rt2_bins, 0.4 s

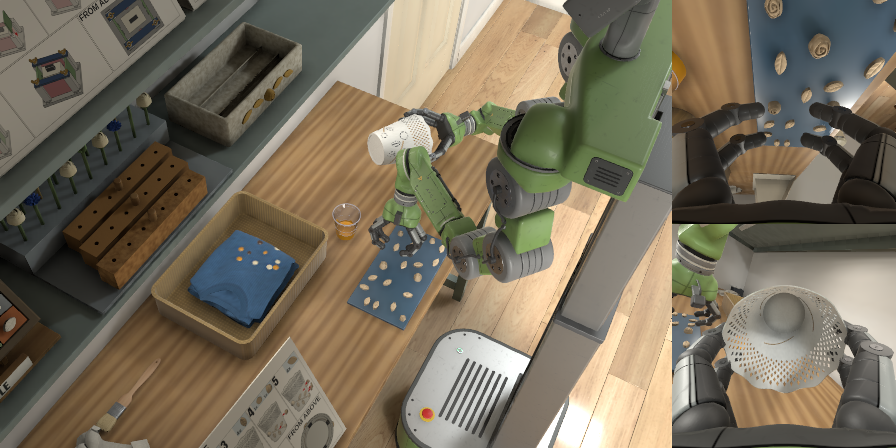R 448 -236 172, 55 83 11, 73 -54 42, 112, tips 19 -65 147, 18 64 147, -18 64 147, -18 -62 147. L 361 46 60, -5 33 -94, -99 -11 2, 44, tips 18 33 134, 18 -27 130, -18 -27 130, -18 27 130. Base. Camera -22 1138 1606, 28 -55 -78, -87 -49 3

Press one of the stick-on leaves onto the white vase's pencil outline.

0 122 122 124 138 135 127 59 128 128 128 128 128 128 128 128 128 128 128 128 131 120 115 131 127 112 185 128 127 127 128 128 128 128 128 128 128 128 128 128 128 128
